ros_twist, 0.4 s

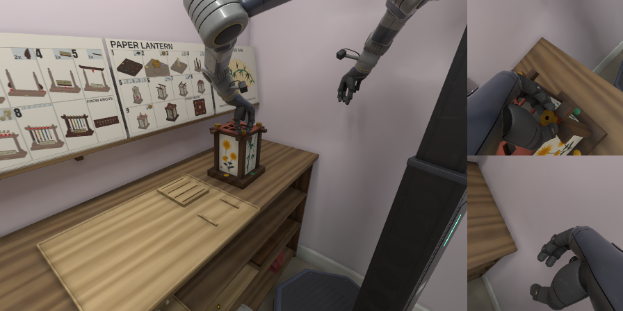R 303 -198 328, 0 0 -100, 83 -56 0, 34, tips 15 23 125, 24 71 126, 6 71 125, -10 40 67, -21 39 60. L 408 224 233, 0 0 -100, -11 99 0, 16, tips 15 -31 124, 23 -61 125, 6 -63 125, -10 -41 57, -22 -41 52. Base. Camera -256 693 498, 76 -49 -41, -53 -85 3

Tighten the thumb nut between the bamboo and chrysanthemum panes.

right_twist: {linear: {x: 0.001, y: 0.000, z: 0.000}, angular: {x: 0.00, y: 0.00, z: 0.00}}
right_gripper: {position: 0.034}
right_thumb: {thumb_x: 0.000, thumb_y: 0.000, thumb_z: 0.000}
right_index: {index_x: 0.000, index_y: 0.000, index_z: 0.000}
right_middle: {middle_x: 0.000, middle_y: 0.000, middle_z: 0.000}
right_ring: {ring_x: 0.000, ring_y: 0.000, ring_z: 0.000}
right_little: {little_x: 0.000, little_y: 0.000, little_z: 0.000}
left_twist: {linear: {x: -0.001, y: -0.002, z: 0.000}, angular: {x: -0.01, y: 0.00, z: -1.86}}
left_gripper: {position: 0.002}
left_thumb: {thumb_x: 0.000, thumb_y: 0.000, thumb_z: 0.000}
left_index: {index_x: 0.000, index_y: 0.000, index_z: 0.000}
left_middle: {middle_x: 0.000, middle_y: 0.000, middle_z: 0.000}
left_ring: {ring_x: 0.000, ring_y: 0.000, ring_z: 0.000}
left_little: {little_x: -0.001, little_y: -0.004, little_z: -0.004}
cmd_vel: {linear: {x: 0.000, y: 0.000}, angular: {z: 0.000}}
